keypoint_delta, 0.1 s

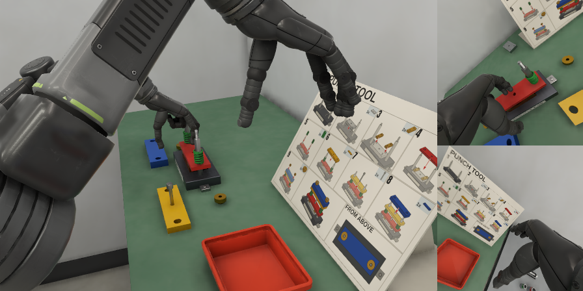R 77 155 445, 0 100 0, 96 0 26, 96, tips 15 -12 123, 21 106 124, 4 106 125, -13 107 122, -28 104 102. L -139 388 928, -1 100 -1, -97 -1 -26, 67, tips 15 -5 124, 24 -88 125, 6 -88 126, -10 -40 66, -21 -39 59. Base. Camera 483, -3 40 92, 100 7 0

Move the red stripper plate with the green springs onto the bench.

R501500499499500501499501501 L534510507497501500506500502t500501500i500500500m500500500r500500500l500500500 B500500500
